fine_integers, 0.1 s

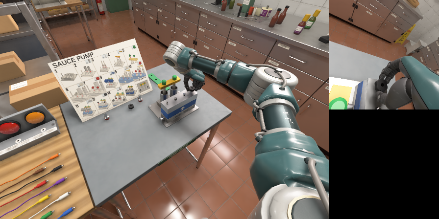R 590 -374 987, 0 2 -100, -16 -99 -2, 24, tips 14 28 124, 23 68 125, 6 66 124, -10 41 58, -21 40 52. Base. Head -23 49. Camera 127 -34 1470, 61 -26 -75, -39 -92 0
58979,-37374,98738,-31134,2464,-47,2372,1405,2803,12386,2330,6760,12467,614,6589,12422,-960,4077,5793,-2148,4015,5245,0,0,0,-4010,8497

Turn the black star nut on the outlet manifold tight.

58899,-37500,98526,-31207,-804,4,2538,1419,2757,12387,2330,6960,12467,614,6689,12422,-964,4033,5920,-2129,4016,5361,-3,-10,-4,-4012,8487
